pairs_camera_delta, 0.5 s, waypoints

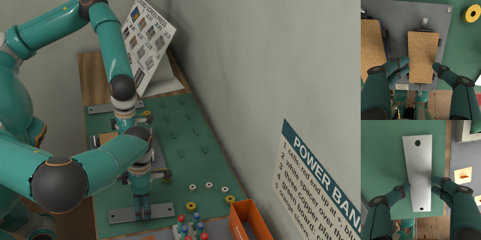R -104 240 1115, -1 81 58, 17 57 -80, 41, tips 0 -30 145, 12 29 147, -12 29 147. L -160 104 1264, -1 82 58, 25 56 -79, 46, tips 0 32 145, 12 -31 147, -12 -31 147. Base. Camera 1690, 1 -82 -58

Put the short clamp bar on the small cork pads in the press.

R: position x=+0 y=+3 z=+2 rotation rx=+0.0 ry=+0.0 rz=-0.1 grip=-25 thumb thumb_x=+0 thumb_y=+9 thumb_z=+0 index index_x=+0 index_y=-8 index_z=+0 middle middle_x=+0 middle_y=-8 middle_z=+0 | L: position x=-17 y=-56 z=+64 grip=-6 thumb thumb_x=+0 thumb_y=-2 thumb_z=+0 index index_x=+0 index_y=+2 index_z=+0 middle middle_x=+0 middle_y=+2 middle_z=+0 | base forward=+0 left=+0 turn_left=+0.0
